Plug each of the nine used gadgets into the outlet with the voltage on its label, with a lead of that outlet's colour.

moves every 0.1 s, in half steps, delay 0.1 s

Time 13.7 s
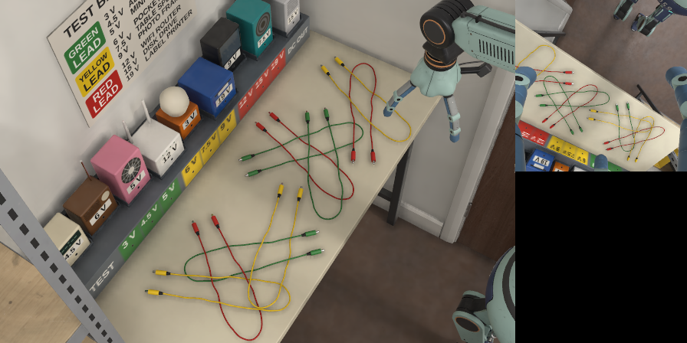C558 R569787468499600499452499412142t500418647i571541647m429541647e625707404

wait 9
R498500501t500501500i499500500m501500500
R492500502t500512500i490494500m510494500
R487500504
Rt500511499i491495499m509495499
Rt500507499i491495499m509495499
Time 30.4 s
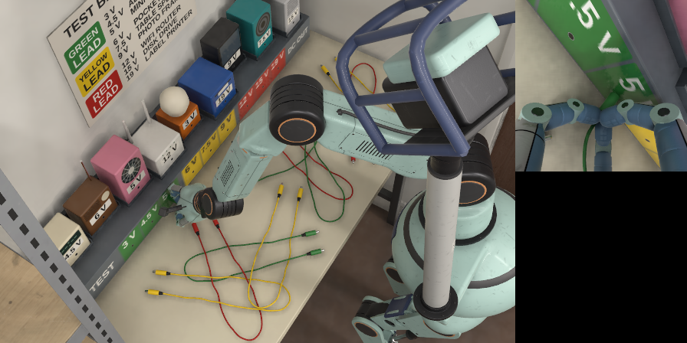C558 R427876468448574542526467591001t500491633i506504630m493507634e502754446

Rt500495499i506503501m496499497
Rt500490499i510506502m491502498
Rt500490499m491503499
R502500499t500493500i506504502m493503501
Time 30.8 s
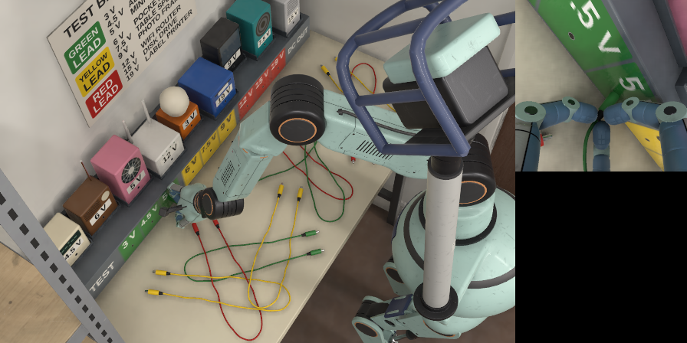C558 R427876468448574542526467591016t500483632i514508632m486508632e502754445

Rt500498501
Rm499500500
Ri501500500
R501500497
R505498496t500500499
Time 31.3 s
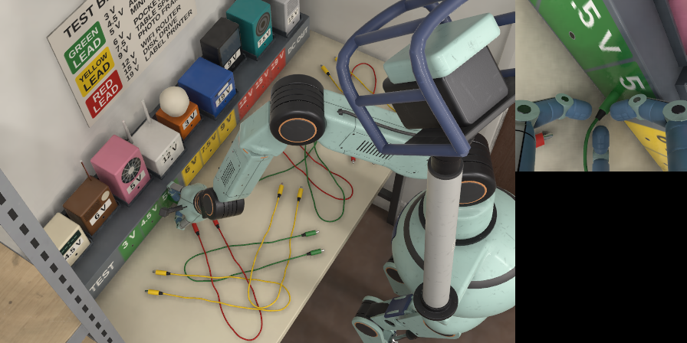C558 R427876468448574542526467591022t500481633i516510633m483509632e502754445

R508492494
R512484492
R517472490
R523462489
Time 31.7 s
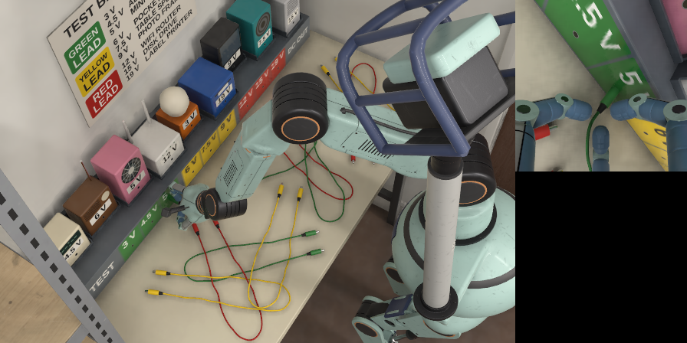C558 R429873467448574542526467591022t500481632i517509633m483509632e504752445

R539464494500494500500
R555466505499488498500
R564468518498478496500
R567470530498468496500
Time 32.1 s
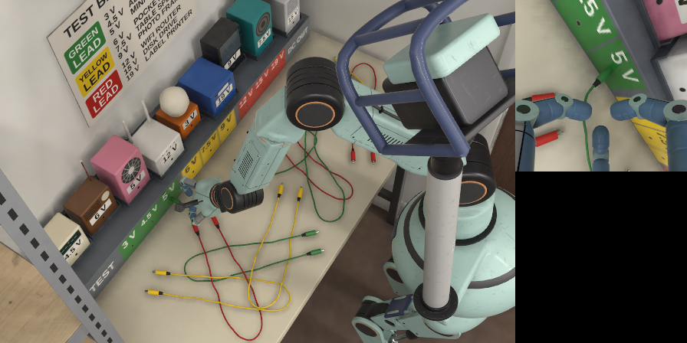C558 R439865466445574538519467592022t500481632i517509633m483509632e510742445

R564478541498466496500
R557486550498464496500
R550494554498464496500
R544498554497464495500
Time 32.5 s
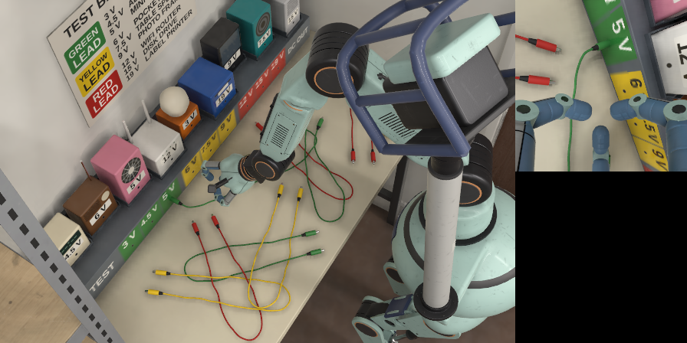C558 R452861475439576522494467594022t500481632i517509633m483509632e521733456

R540498556499464494500
R538500557500464496500
R536502556500464496500
R538500557500464496500
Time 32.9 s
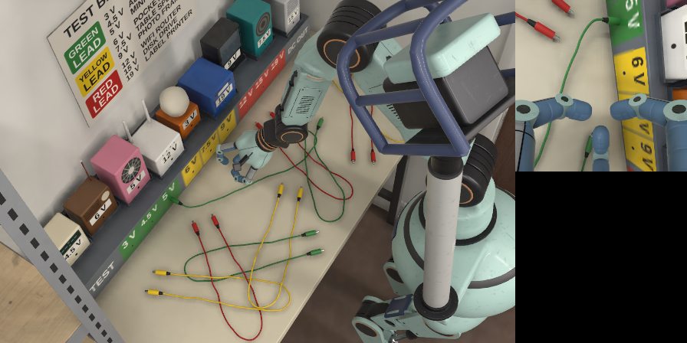C558 R462861489438578503465469588022t500481632i517509633m483509632e529731471

R538500557500464496500
R539502559500462496500
R541506558500462496500
R542512560500462496500
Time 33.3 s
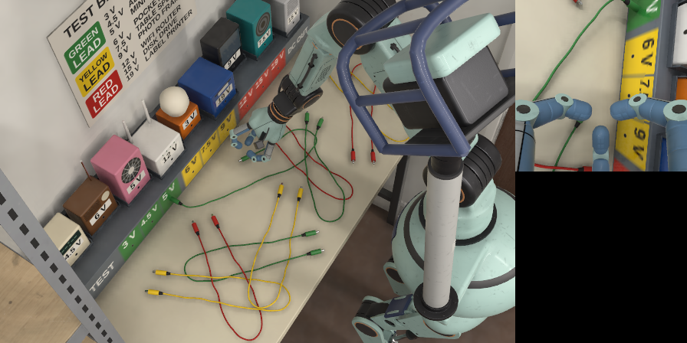C558 R470861501441580487442470576022t500481632i517509633m483509632e534733483

R536528556502464495500
R529544546502468495500
R515552526501476497500
R501548506502484499500
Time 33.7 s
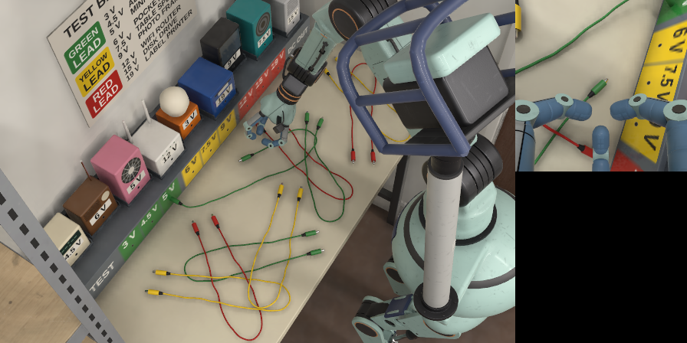C558 R477869510448582474425471560022t500481632i517509633m483509632e534742494

R497532499
hold
hold
hold
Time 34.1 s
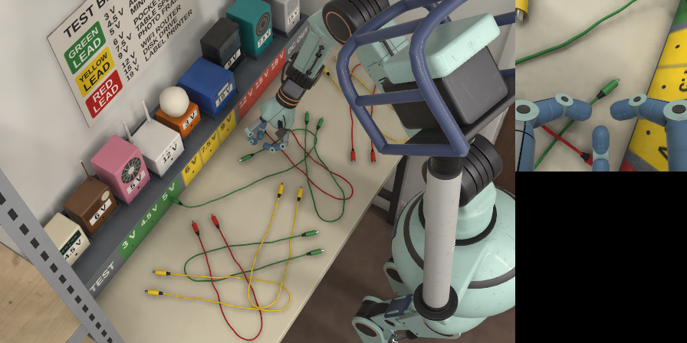C558 R476873510449582473423471557022t500481632i517509633m483509632e532745496

R488510493
R473520486500502500500
R468524484
R471524485500504500500
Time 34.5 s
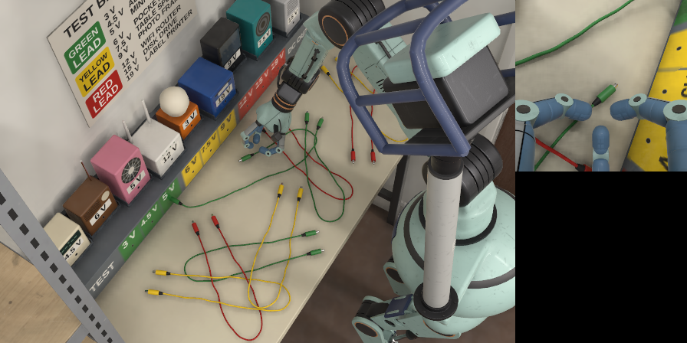C558 R472876508449582473424471558022t500481632i517509633m483509632e530747495

R484526490
R495528498
R500522500
R500514500
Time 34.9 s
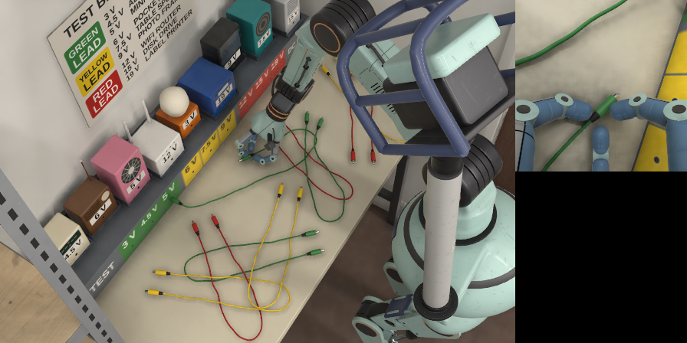C558 R469882507449582474424471559022t500481632i517509633m483509632e526751496

Rt500505501i496498500m504498501
Rt500504501
Rt500504501i495498500
Rt500505500i495497500m504496500
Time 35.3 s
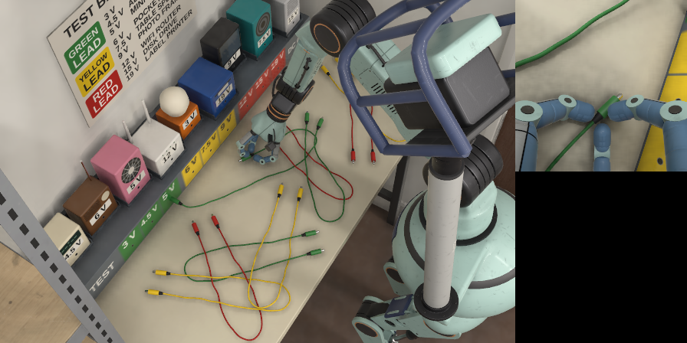C558 R470882507449582474424472559015t500484633i513508633m487509633e526752496

Ri496497500m504496499
Rt500504500i496497500m504496500
Rt500504500i499500500m504497500
Rt500499500m504497500
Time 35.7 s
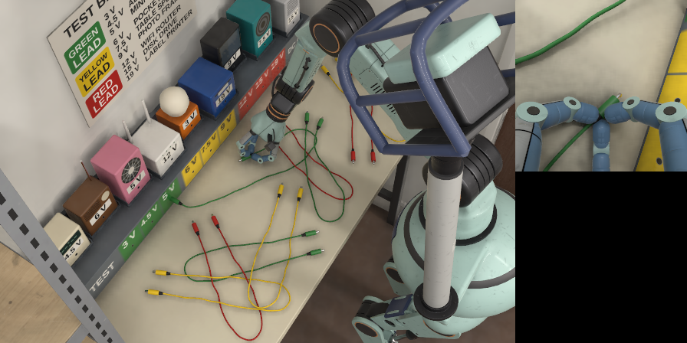C558 R469882507449582474424471559007t500488633i511507633m491505633e526752496

Rt500501499i498498499m502499498
Rt500503498i495496497m504497496
Rt500503498
R499496498
